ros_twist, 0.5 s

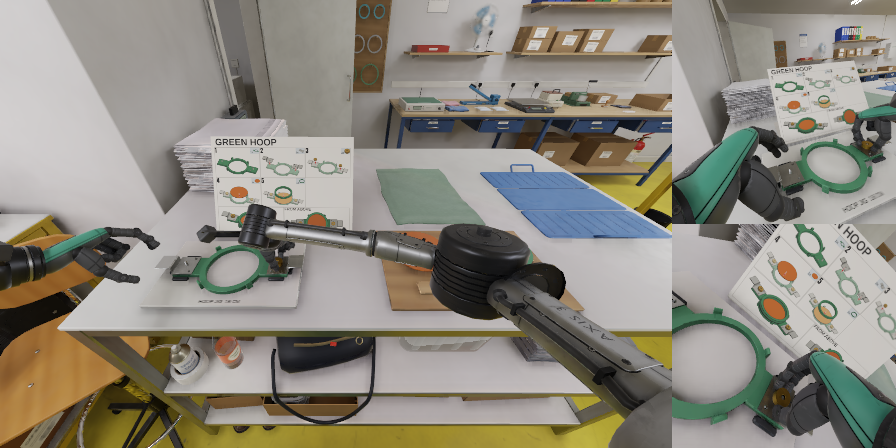R 507 154 45, 0 0 -100, 100 6 0, 20, tips 12 29 124, 25 61 125, 6 65 126, -10 43 56, -22 42 51. L 437 412 122, 22 -57 -79, -97 0 -26, 66, tips 15 -6 124, 24 -87 125, 6 -87 126, -10 -41 66, -21 -39 60. Base. Head 0 38. Camera 89 1 496, 78 0 -62, 0 -100 0

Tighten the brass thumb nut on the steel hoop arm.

right_twist: {linear: {x: 0.000, y: 0.000, z: -0.001}, angular: {x: 0.00, y: 0.00, z: 0.10}}
right_gripper: {position: 0.036}
right_thumb: {thumb_x: -0.001, thumb_y: -0.031, thumb_z: 0.002}
right_index: {index_x: 0.001, index_y: 0.028, index_z: 0.001}
right_middle: {middle_x: 0.000, middle_y: 0.024, middle_z: 0.001}
right_ring: {ring_x: 0.000, ring_y: -0.003, ring_z: 0.003}
right_little: {little_x: -0.001, little_y: -0.001, little_z: 0.004}
left_twist: {linear: {x: 0.000, y: 0.000, z: 0.000}, angular: {x: 0.00, y: 0.00, z: 0.00}}
left_gripper: {position: 0.066}
left_thumb: {thumb_x: 0.000, thumb_y: 0.000, thumb_z: 0.000}
left_index: {index_x: 0.000, index_y: 0.000, index_z: 0.000}
left_middle: {middle_x: 0.000, middle_y: 0.000, middle_z: 0.000}
left_ring: {ring_x: 0.000, ring_y: 0.000, ring_z: 0.000}
left_little: {little_x: 0.000, little_y: 0.000, little_z: 0.000}
cmd_vel: {linear: {x: 0.000, y: 0.000}, angular: {z: 0.000}}
head: {pan: 0.00, tilt: 0.00}
